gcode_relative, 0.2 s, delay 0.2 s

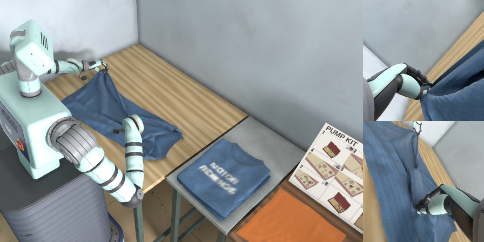R 396 -88 45, 0 0 -100, 79 61 0, 0, tips 13 36 106, 19 42 106, 6 42 107. L 579 448 47, 57 -8 -81, -80 13 -58, 0, tips 15 -36 103, 19 -48 105, 4 -45 105. Base. Camera -218 -955 1174, 52 50 -69, 72 -69 5

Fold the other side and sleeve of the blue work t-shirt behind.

T1 G91 G1 X0.0 Y0.0 Z0.0 A0.0 B0.0 C0.0 S0.4
T2 G91 G1 X-9.4 Y-4.6 Z9.0 A-0.4 B0.2 C-2.9 S0.0
